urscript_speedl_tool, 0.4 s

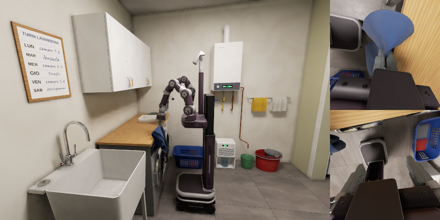R 11 361 1879, -1 100 0, 15 0 99, 94. L -71 484 1540, -16 98 -15, -98 -13 15, 7. Base. Camera 1484, -1 19 98, 100 3 0

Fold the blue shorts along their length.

speedl(in_tool([0.001, 0.000, 0.000, 0.00, 0.00, 0.00]), a=5) # right
rq_move(0) # right
speedl(in_tool([-0.005, 0.006, 0.027, 0.08, 0.00, 0.03]), a=5) # left
rq_move(242) # left
set_base([0.000, 0.000, 0.000])
